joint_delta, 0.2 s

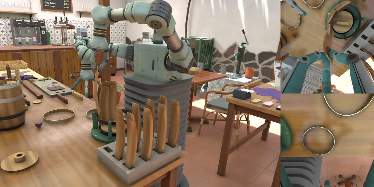R joints 105 52 -107 127 -115 96 -15, 391 -232 149, -1 0 -100, -50 -87 0, 142, tips 0 -108 127, 96 55 129, -95 55 129. L joints 129 17 -106 95 -87 95 -167, 464 20 354, 11 -6 -99, -86 50 -12, 4, tips 0 14 147, 5 -6 144, -5 -6 144. Torso joints 371. Base. Camera 966 925 545, -63 -72 -30, -76 65 3

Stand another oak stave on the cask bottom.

Rt500499499i500500500m499500499 L459510493557470446568509t500476487i481514484m520514484
